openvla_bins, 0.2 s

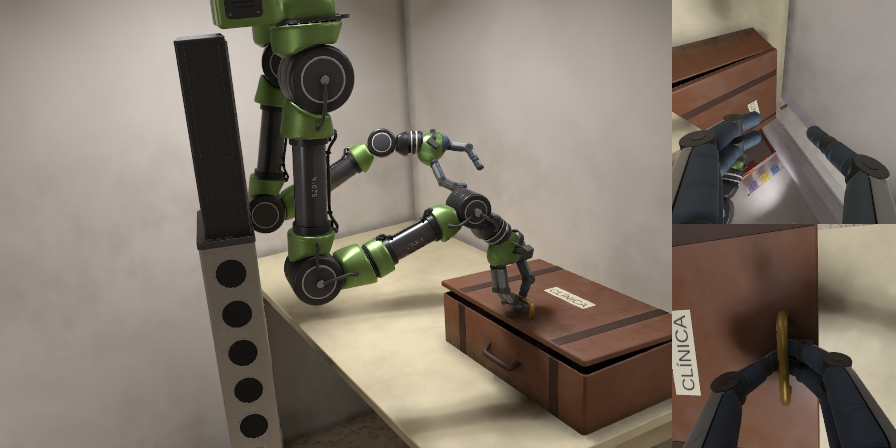R 385 165 1416, 24 97 10, -87 26 -41, 0, tips 0 -4 143, 12 3 145, -12 0 144. L 332 -121 1670, 76 62 -19, 64 -76 10, 50, tips 0 34 145, 12 -33 147, -12 -32 146. Base. Camera 815, -9 -95 -31

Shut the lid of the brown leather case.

128 131 129 128 128 128 1 128 128 128 128 128 128 128 128 128 128 128 128 128 128 128 100 128 128 128 128 128 128 128 128 128 128 128 128
